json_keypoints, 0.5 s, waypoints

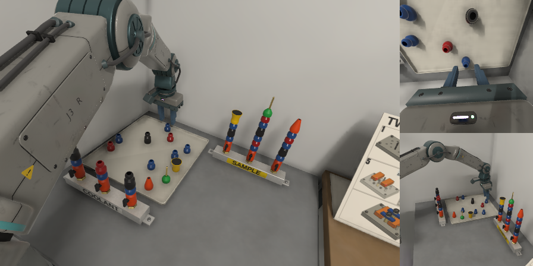R 768 91 878, 15 -3 -99, 16 99 -1, 38. Base. Camera 133 -151 1335, 79 14 -60, 27 -95 14
{"arm": {"points": [750.0, 95.3, 997.0, 763.1, 62.4, 878.7, 772.4, 120.0, 878.1]}, "base": [0.0, 0.0, 0.000]}

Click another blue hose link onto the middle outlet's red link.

{"arm": {"points": [748.9, 94.8, 959.7, 763.3, 61.7, 841.6, 772.1, 119.3, 840.9]}, "base": [-0.1, 0.0, 0.000]}
